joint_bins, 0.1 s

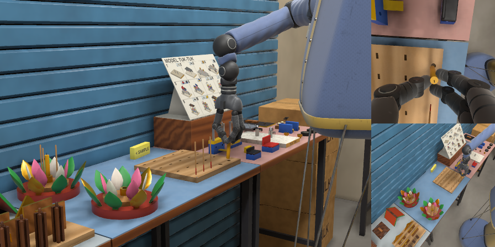R joints 103 86 -125 136 -73 -15 -16, 410 -484 90, 0 0 -100, -90 44 0, 0, tips 0 -14 176, 15 14 178, -15 4 175. Torso joints 814. Base. Camera 274 1370 503, 16 -97 -19, -99 -16 -1

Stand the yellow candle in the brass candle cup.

132 127 135 132 120 135 134 0 128 128 128 128 128 128 128 128 128 128 128 128 128
